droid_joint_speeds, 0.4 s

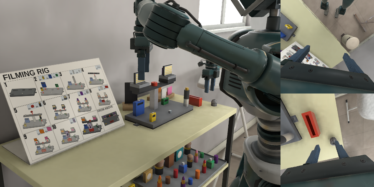R joints 87 124 -102 92 -89 76 3, 127 -668 94, 0 1 -100, -58 -81 0, 50. L joints 114 12 -90 88 -67 96 -103, 416 -12 324, 0 0 -100, 0 100 0, 110. Torso joints 491. Base. Camera 296 927 534, 13 -95 -29, -99 -14 1

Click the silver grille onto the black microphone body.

[0.03, 0.06, -0.28, -0.11, 0.02, -0.25, -0.18, 0.55, -0.01, 0.00, 0.01, 0.00, -0.01, 0.00, 0.00, 0.00, 0.002, 0.000, 0.000, 0.000]
